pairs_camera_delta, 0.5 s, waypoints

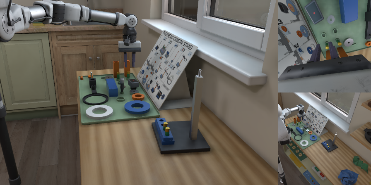R -50 -145 1347, -1 92 38, -99 4 -12, 28. Base. Camera 492, 1 -92 -39

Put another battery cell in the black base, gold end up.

position x=-8 y=+4 z=+36 rotation rx=+0.4 ry=+0.0 rz=-0.1 | base forward=+0 left=+0 turn_left=+0.0
